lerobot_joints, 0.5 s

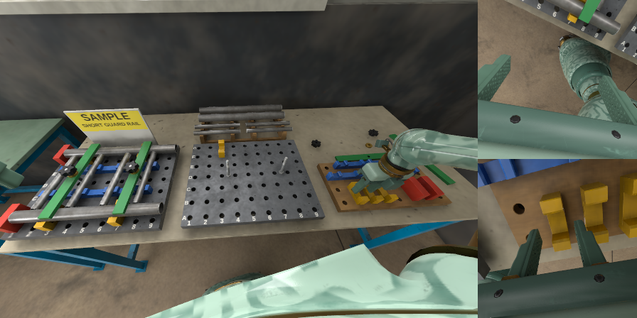R joints 67 102 -88 121 101 -74 53, 283 -490 51, 1 0 -100, -19 -98 0, 42. L joints 169 66 -141 123 -98 114 -172, 347 332 327, 0 -1 -100, 0 -100 1, 110. Torso joints 336. Base. Head -15 51. Camera 140 -20 525, 61 -16 -77, -26 -97 0
{"right_j1.pos": 67.2, "right_j2.pos": 102.1, "right_j3.pos": -88.4, "right_j4.pos": 120.5, "right_j5.pos": 100.8, "right_j6.pos": -73.6, "right_j7.pos": 52.7, "right_grip.pos": 38, "left_j1.pos": 169.2, "left_j2.pos": 66.2, "left_j3.pos": -140.6, "left_j4.pos": 122.7, "left_j5.pos": -97.5, "left_j6.pos": 114.2, "left_j7.pos": -172.2, "left_grip.pos": 100, "t1.pos": 336.4, "forward.pos": 0.0, "left.pos": 0.0, "turn_left.pos": 0.0, "pan.pos": -15.0, "tilt.pos": 50.6}

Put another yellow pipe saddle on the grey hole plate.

{"right_j1.pos": 64.4, "right_j2.pos": 98.2, "right_j3.pos": -91.5, "right_j4.pos": 117.0, "right_j5.pos": 96.0, "right_j6.pos": -67.8, "right_j7.pos": 52.2, "right_grip.pos": 38, "left_j1.pos": 169.2, "left_j2.pos": 66.1, "left_j3.pos": -140.6, "left_j4.pos": 122.7, "left_j5.pos": -97.5, "left_j6.pos": 114.1, "left_j7.pos": -172.2, "left_grip.pos": 100, "t1.pos": 336.3, "forward.pos": 0.0, "left.pos": 0.2, "turn_left.pos": 0.0, "pan.pos": -14.9, "tilt.pos": 50.6}
